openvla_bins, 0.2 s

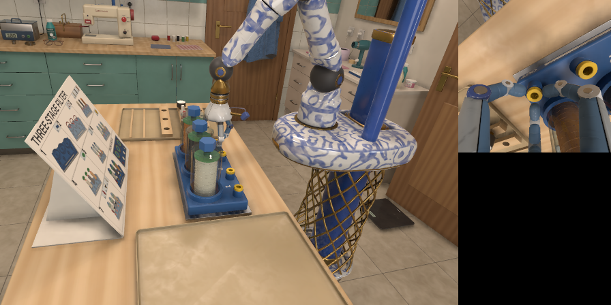R -44 -36 1061, -8 87 49, -71 30 -64, 30, tips 0 -24 132, 19 11 132, -19 11 132. Base. Camera 552, 9 -87 -49

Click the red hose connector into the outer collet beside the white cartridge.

128 128 128 128 128 128 61 128 128 128 128 128 128 128 128 128 128 128 128
